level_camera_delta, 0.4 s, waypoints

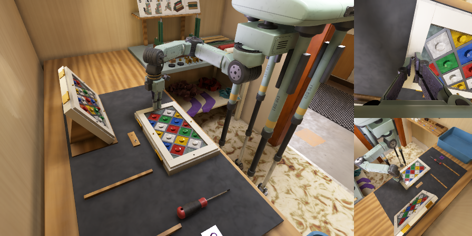R -91 554 821, 0 100 0, 66 -1 -75, 7. Base. Camera 622, 2 61 79, 100 -3 0

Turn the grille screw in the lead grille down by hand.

R498501505500597500493 B500500500
